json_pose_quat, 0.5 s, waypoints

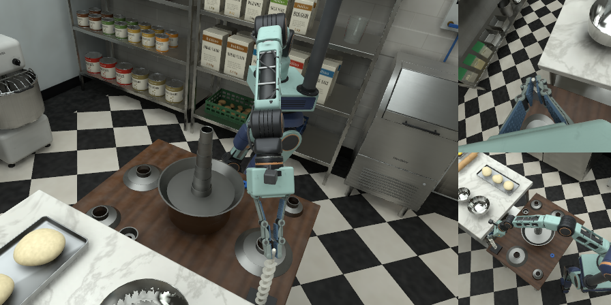R 279 800 275, 0 63 -77, 100 -6 -5, 9. Base. Camera 537 1191 866, -24 -76 -60, -97 21 12
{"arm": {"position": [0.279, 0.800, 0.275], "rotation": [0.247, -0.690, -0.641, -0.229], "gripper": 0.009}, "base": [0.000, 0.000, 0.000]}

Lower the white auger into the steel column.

{"arm": {"position": [0.280, 0.800, 0.288], "rotation": [0.247, -0.689, -0.642, -0.229], "gripper": 0.000}}
